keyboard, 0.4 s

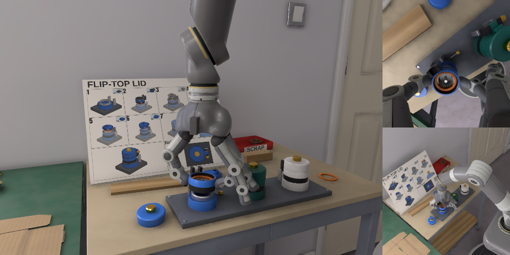R 24 241 524, 0 100 0, 95 0 -33, 51, tips 0 -39 165, 30 102 174, 0 35 164, -30 94 177. Base. Camera 303, 0 22 97, 100 0 0

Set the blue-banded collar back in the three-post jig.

> f8 w1 i3 l2 x15
